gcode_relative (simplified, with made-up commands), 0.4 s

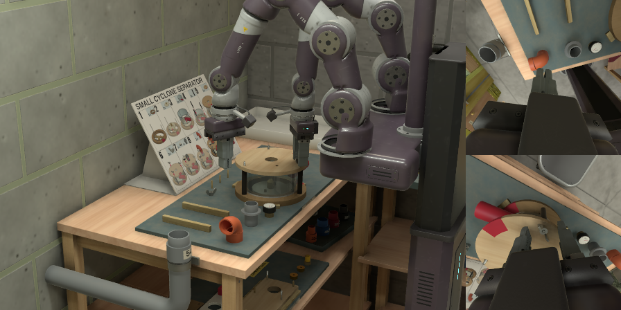R 288 -87 138, 0 0 -100, -61 79 0, 49. L 364 232 216, 0 0 -100, -48 -88 0, 2. Base. Camera -494 1801 876, 44 -83 -34, -88 -47 0

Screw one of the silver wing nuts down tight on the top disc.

T1 G91 G1 X0.1 Y-0.3 Z0.0 A0.0 B0.1 C22.1 S49.0
T2 G91 G1 X0.0 Y0.0 Z0.0 A0.0 B0.0 C0.0 S6.2
